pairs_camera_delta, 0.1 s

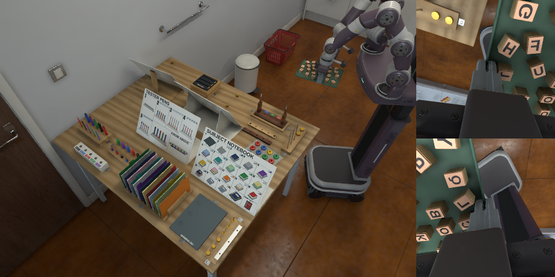R 717 -433 1762, 3 64 76, 50 -67 55, 3. L 625 -324 1674, 3 64 77, 50 -68 54, 3. Base. Camera 1420, -3 -64 -77

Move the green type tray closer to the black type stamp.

R: position x=+0 y=+0 z=-1 rotation rx=+0.1 ry=+0.1 rz=+0.2 grip=-3 | L: position x=+0 y=+0 z=-1 rotation rx=+0.1 ry=-0.2 rz=+0.1 grip=-3 | base forward=+2 left=-10 turn_left=+0.4
